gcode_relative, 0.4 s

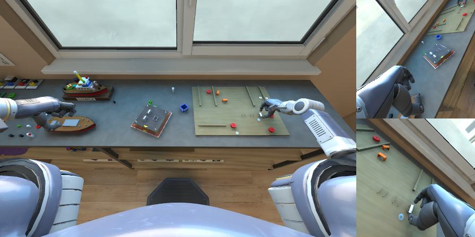R 519 -496 37, 3 0 -100, 100 -1 3, 19, tips 15 23 124, 15 71 125, 6 43 74, -10 40 66, -22 39 59. L 344 419 232, 0 -1 -100, -88 48 0, 21, tips 17 -22 107, 17 -72 108, 6 -43 74, -10 -40 66, -21 -39 60. Base. Head 0 57. Camera 102 0 631, 54 0 -84, 0 -100 0

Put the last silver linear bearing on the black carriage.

T1 G91 G1 X-0.1 Y0.4 Z-6.7 A0.0 B0.0 C0.0 S14.6
T1 M100 (thumb) 0.2 3.2 0.0
T1 M100 (index) 0.1 -3.4 0.0
T2 G91 G1 X0.0 Y0.0 Z0.0 A0.0 B0.0 C0.0 S20.6
